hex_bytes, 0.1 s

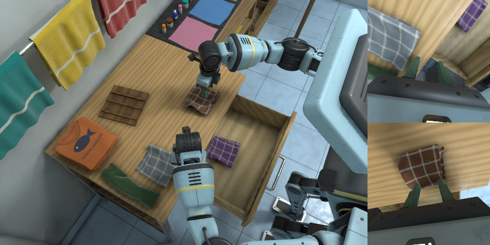R 81 929 660, 2 100 -1, 50 0 87, 46. L 2 947 332, 0 100 1, 99 0 -14, 44. Base. Camera 1811, -1 88 48, 100 2 0

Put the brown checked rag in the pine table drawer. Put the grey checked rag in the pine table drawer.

83B75682E8008008009607EC73A7FF8048088C899A800800800
